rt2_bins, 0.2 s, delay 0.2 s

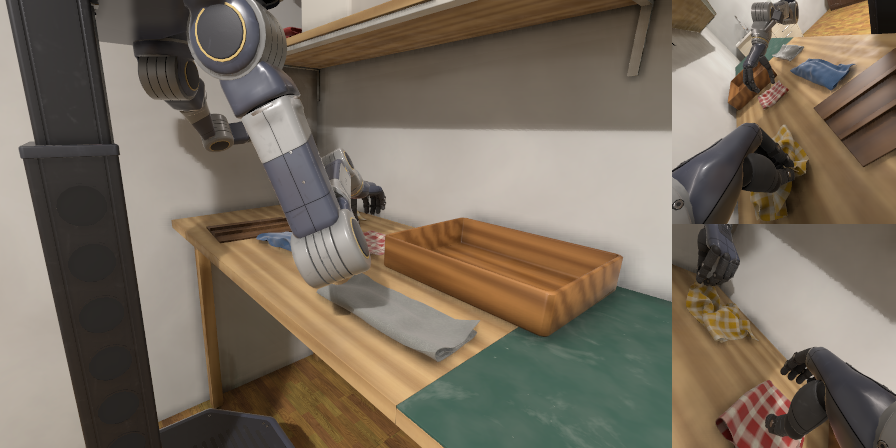R 487 9 833, 33 16 -93, 84 39 37, 60, tips 15 9 124, 21 84 125, 4 84 125, -13 85 121, -27 87 109. L 521 334 839, 0 -4 -100, 7 100 -4, 0, tips 14 -38 126, 20 -51 126, 3 -48 126, -13 -47 122, -28 -49 109. Base. Camera -116 -705 1070, 56 78 -27, 81 -58 1

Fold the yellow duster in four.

0 128 128 128 128 128 128 95 128 128 128 128 128 128 128 128 128 128 128 128 128 128 128 125 124 140 119 129 145 255 128 128 128 128 128 128 128 128 128 128 128 128 128 128 128 128 128 128
